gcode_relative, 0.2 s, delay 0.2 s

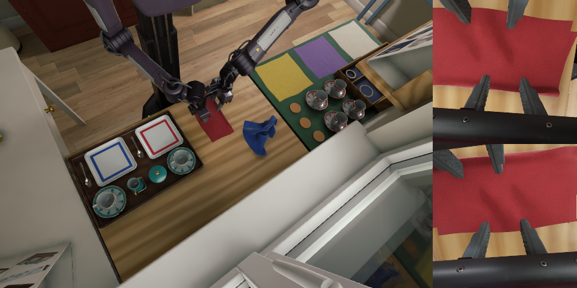R 349 -22 48, 1 19 -98, 100 -6 0, 44. L 326 67 42, -1 -18 -98, -100 5 0, 43. Base. Camera 713 -294 886, -24 28 -93, 54 84 12

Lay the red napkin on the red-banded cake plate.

T1 G91 G1 X-0.6 Y1.2 Z-8.1
T2 G91 G1 X5.1 Y-0.4 Z-8.4 A0.0 B0.1 C-0.3 S42.7
